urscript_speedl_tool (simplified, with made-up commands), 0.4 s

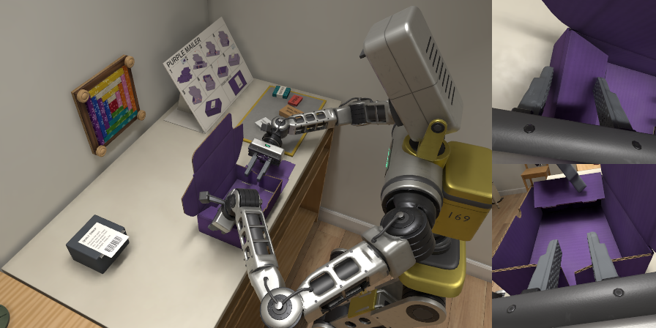R 19 938 930, -44 23 -87, -90 -10 43, 32. L -87 939 755, -39 82 41, 43 -22 87, 49. Base. Camera 1010, 0 69 72, 100 0 0

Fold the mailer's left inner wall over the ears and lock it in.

right: speedl(in_tool([0.000, 0.000, 0.000, 0.00, 0.00, 0.00]), a=5)
right: rq_move(174)
left: speedl(in_tool([-0.034, -0.047, 0.055, 0.39, 0.01, 0.25]), a=5)
left: rq_move(162)
set_base([0.000, 0.000, 0.000])
